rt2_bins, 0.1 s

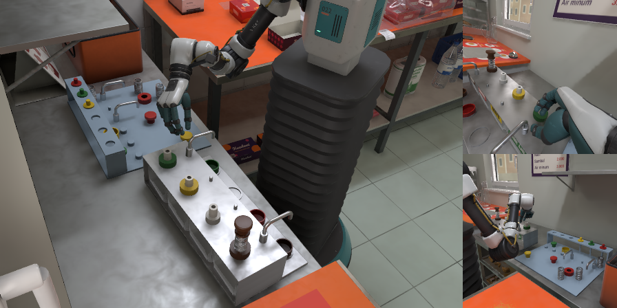R 481 -220 1000, 15 42 -89, 98 3 17, 24, tips 15 28 124, 24 67 126, 6 67 126, -10 40 66, -22 39 59. Base. Camera 1298 416 1834, -65 -37 -67, -55 83 7

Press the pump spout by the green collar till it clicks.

0 128 130 131 120 126 139 186 128 128 128 128 128 128 128 128 128 128 128 128 128 128 128 128 128 128
